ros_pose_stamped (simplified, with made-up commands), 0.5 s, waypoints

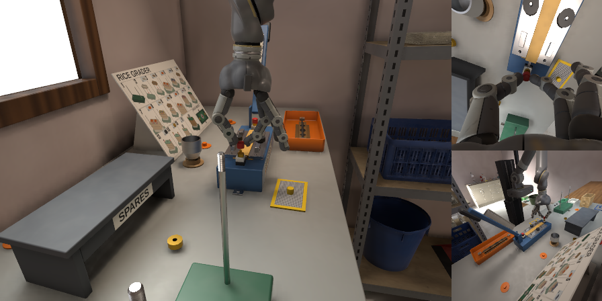R 519 -215 129, 8 1 -100, -99 -12 -8, 12, tips 0 -19 175, 30 94 176, 0 16 177, -30 97 176. Base. Camera 482 397 356, 11 -91 -39, -99 -11 -4
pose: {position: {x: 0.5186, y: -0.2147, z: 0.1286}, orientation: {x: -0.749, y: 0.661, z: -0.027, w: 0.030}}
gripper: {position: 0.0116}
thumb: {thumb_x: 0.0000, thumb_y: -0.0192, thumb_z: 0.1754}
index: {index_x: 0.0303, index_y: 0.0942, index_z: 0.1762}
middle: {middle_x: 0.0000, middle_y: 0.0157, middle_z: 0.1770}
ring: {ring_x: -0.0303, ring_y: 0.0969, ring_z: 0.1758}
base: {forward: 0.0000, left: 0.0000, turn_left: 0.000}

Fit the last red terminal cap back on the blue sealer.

pose: {position: {x: 0.5187, y: -0.2146, z: 0.1166}, orientation: {x: -0.749, y: 0.661, z: -0.026, w: 0.029}}
gripper: {position: 0.0000}
thumb: {thumb_x: 0.0000, thumb_y: -0.0124, thumb_z: 0.1731}
index: {index_x: 0.0303, index_y: 0.0950, index_z: 0.1763}
middle: {middle_x: 0.0000, middle_y: 0.0061, middle_z: 0.1733}
ring: {ring_x: -0.0303, ring_y: 0.0965, ring_z: 0.1760}
